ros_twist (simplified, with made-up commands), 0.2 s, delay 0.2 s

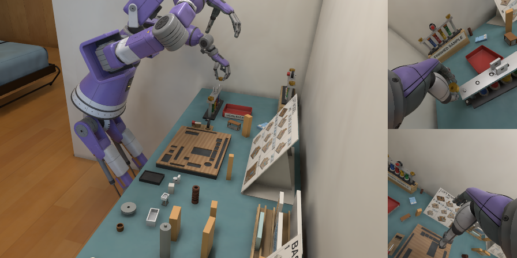R 462 -26 1304, 0 0 -100, 100 0 0, 96, tips 15 -12 123, 21 106 124, 4 106 125, -13 107 122. L 397 465 950, 0 0 -100, -100 1 0, 23, tips 14 -28 124, 24 -64 125, 6 -66 125, -10 -43 56. Base. Camera 676 -1297 1552, -20 86 -47, 96 26 6

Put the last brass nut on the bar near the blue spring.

right_twist: {linear: {x: 0.000, y: 0.000, z: 0.000}, angular: {x: 0.00, y: 0.00, z: 0.00}}
right_gripper: {position: 0.096}
right_thumb: {thumb_x: 0.000, thumb_y: 0.000, thumb_z: 0.000}
right_index: {index_x: 0.000, index_y: 0.000, index_z: 0.000}
right_middle: {middle_x: 0.000, middle_y: 0.000, middle_z: 0.000}
right_ring: {ring_x: 0.000, ring_y: 0.000, ring_z: 0.000}
left_twist: {linear: {x: -0.001, y: -0.021, z: -0.039}, angular: {x: 0.00, y: 0.00, z: 0.00}}
left_gripper: {position: 0.008}
left_thumb: {thumb_x: 0.000, thumb_y: 0.000, thumb_z: 0.000}
left_index: {index_x: 0.000, index_y: 0.000, index_z: 0.000}
left_middle: {middle_x: 0.000, middle_y: 0.000, middle_z: 0.000}
left_ring: {ring_x: 0.000, ring_y: 0.000, ring_z: 0.000}
cmd_vel: {linear: {x: 0.000, y: 0.000}, angular: {z: 0.00}}
